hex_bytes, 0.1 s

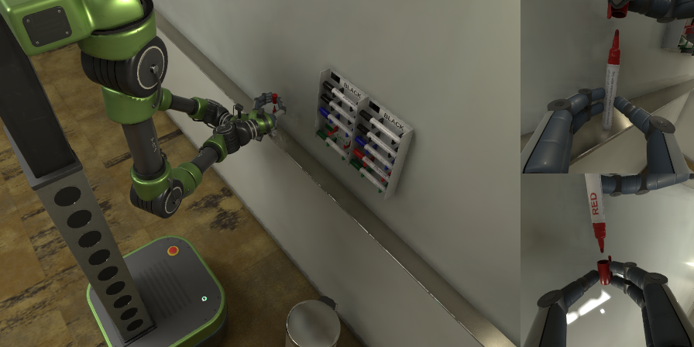R 23 984 1198, 35 0 94, -94 0 35, 13, tips 0 -19 144, 12 11 146, -12 11 146. L 21 1104 1207, 100 0 -1, -1 0 -100, 11, tips 0 17 144, 12 -11 146, -12 -11 146. Base. Camera 1153, -1 75 66, 100 2 0

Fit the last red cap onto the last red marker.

84E80080080E8147FDFFF8008008008008008008008008007FA800800800800800FFF800800800800800800800800800800800800
